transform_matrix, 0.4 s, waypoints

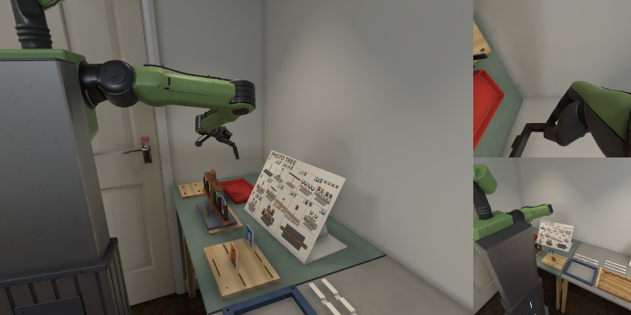R 445 -548 288, 9 -75 -65, 99 -3 17, 0, tips 15 36 124, 16 54 126, 6 44 65, -10 38 58. Base. Camera -697 -326 558, 94 -20 -28, -21 -98 -3
matrix: 0.145 0.985 0.091 0.445 0.659 -0.028 -0.752 -0.548 -0.738 0.169 -0.653 0.288; gripper: 0.000; thumb: 0.015 0.036 0.124; index: 0.016 0.054 0.126; middle: 0.006 0.044 0.065; ring: -0.010 0.038 0.058
base: 0.000 0.000 0.000

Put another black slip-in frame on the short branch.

matrix: 0.005 0.991 0.136 0.421 0.747 0.087 -0.659 -0.460 -0.665 0.104 -0.740 0.268; thumb: 0.017 0.051 0.119; index: 0.019 0.039 0.120
